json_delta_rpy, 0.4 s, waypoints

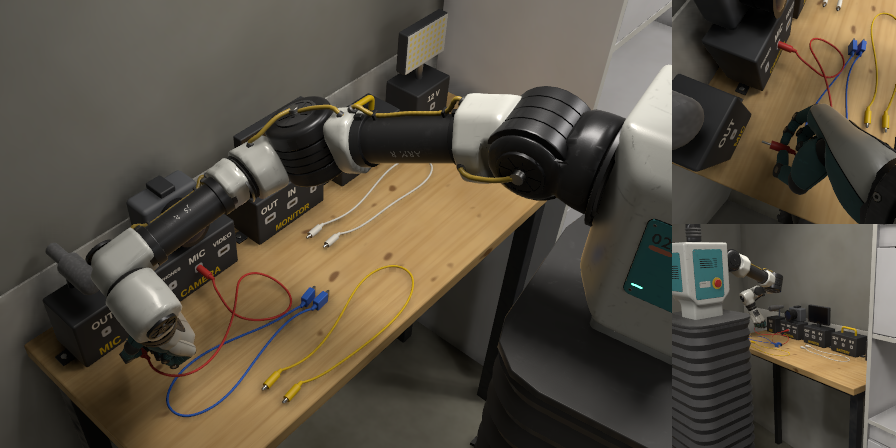R 275 -629 53, 33 -44 -83, -89 13 -43, 2, tips 17 33 106, 20 55 108, 7 45 63, -10 43 56, -22 42 50. Base. Camera 710 9 1018, -60 -40 -69, -56 83 1

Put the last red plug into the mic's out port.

{"arm": {"position": {"x": 5.7, "y": -15.5, "z": -14.0}, "rotation": {"roll": 1.3, "pitch": -2.8, "yaw": 1.0}, "grip": 0.00, "thumb": {"thumb_x": -0.7, "thumb_y": 5.4, "thumb_z": -4.1}, "index": {"index_x": 0.6, "index_y": -10.3, "index_z": -7.6}, "middle": {"middle_x": 0.0, "middle_y": -0.8, "middle_z": 0.8}, "ring": {"ring_x": 0.1, "ring_y": 0.4, "ring_z": -0.3}, "little": {"little_x": 0.6, "little_y": -0.6, "little_z": 0.5}}, "base": {"forward": 0.1, "left": -0.1, "turn_left": 0.0}}
